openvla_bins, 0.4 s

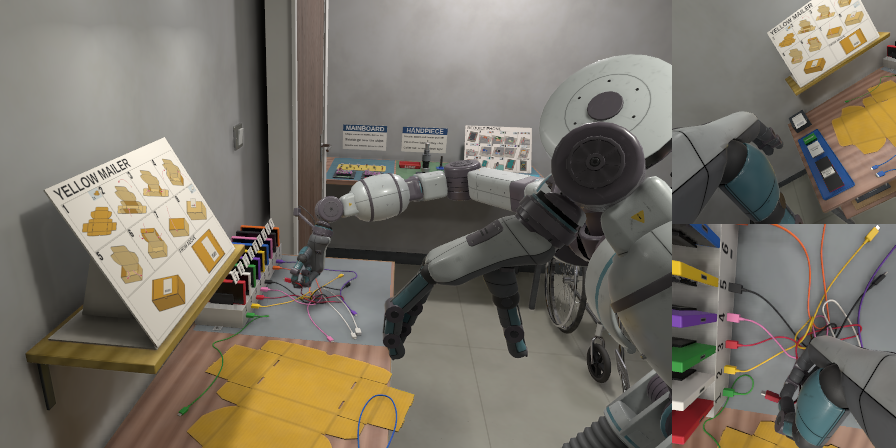R -126 180 1573, -49 64 -59, 20 74 64, 0, tips 24 50 134, 28 65 136, 9 55 79. L 145 140 626, -2 94 35, 100 4 -6, 119, tips 21 14 152, 30 -130 154, 6 -130 154. Base. Camera 825, 2 -94 -35

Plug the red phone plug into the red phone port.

103 141 102 92 90 148 0 128 128 128 128 128 128 128 128 128 128 128 128 128 128 128 255 128 128 128 128 128 128 128 128 128 128 128 128
